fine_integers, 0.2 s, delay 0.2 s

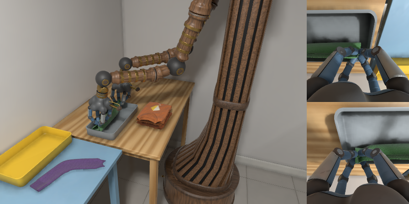R 583 227 872, 20 0 -98, 70 70 14, 10, tips 0 -14 176, 16 -2 178, -1 16 178, -14 -2 176. L 576 495 877, 20 0 -98, -69 71 -14, 10, tips 0 14 177, 13 2 177, -2 -16 177, -12 -1 176. Base. Camera -57 1404 1580, 28 -84 -47, -94 -33 2
58320,22663,87195,11352,27247,1086,1035,0,-1383,17575,1571,-236,17770,-73,1612,17792,-1363,-172,17591,57597,49533,87712,-11225,27343,-1192,1047,0,1427,17712,1291,240,17718,-156,-1580,17744,-1215,-99,17604,0,0,0

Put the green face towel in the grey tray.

56427,22716,86073,11510,27572,1004,0,0,-1347,17553,952,-12,17448,-39,966,17461,-1065,39,17445,55799,49553,86598,-11346,27660,-927,0,0,1299,17630,888,-1,17418,45,-977,17442,-911,2,17503,-3,3,-4
